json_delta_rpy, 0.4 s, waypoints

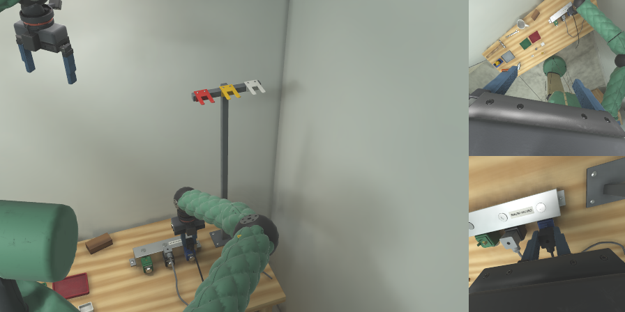R 862 146 826, -2 -1 -100, 70 -71 -1, 27. L 560 313 1651, 0 0 -100, 0 -100 0, 110. Camera -249 -514 2298, 70 31 -64, 41 -91 1

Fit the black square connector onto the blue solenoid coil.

{"right": {"position": {"x": 2.8, "y": 3.8, "z": -2.0}, "rotation": {"roll": 0.0, "pitch": -0.2, "yaw": 0.1}, "grip": 0.00}, "left": {"position": {"x": 0.5, "y": -0.2, "z": -0.1}}}
